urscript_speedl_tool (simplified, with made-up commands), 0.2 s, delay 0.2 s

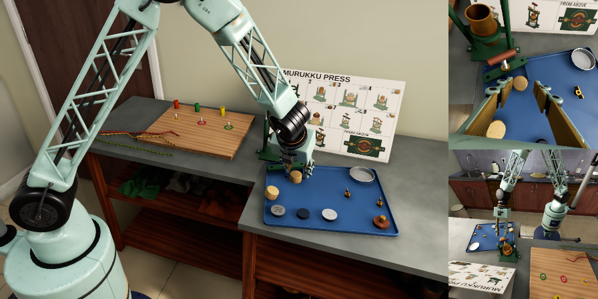R 244 732 918, 24 87 44, 88 0 -48, 57. Base. Camera 806, -2 57 82, 100 3 0

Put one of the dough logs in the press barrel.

speedl(in_tool([-0.026, -0.007, 0.054, 0.00, 0.00, 0.00]), a=5)
rq_move(172)
set_base([0.000, 0.000, 0.00])
